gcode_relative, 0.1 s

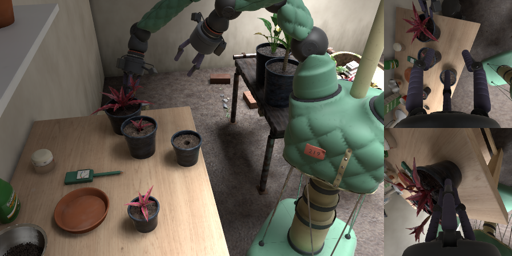R 377 -715 95, 55 12 -83, -65 -56 -51, 15. L 318 -470 279, 5 -55 -84, -99 6 -9, 62. Camera 1054 93 741, -63 -47 -61, -59 81 -1

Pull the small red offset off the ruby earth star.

T1 G91 G1 X-9.1 Y9.9 Z0.1 A-0.1 B0.0 C0.8 S10.9
T2 G91 G1 X-1.6 Y-5.4 Z-3.8 A1.3 B0.3 C-0.2 S62.0
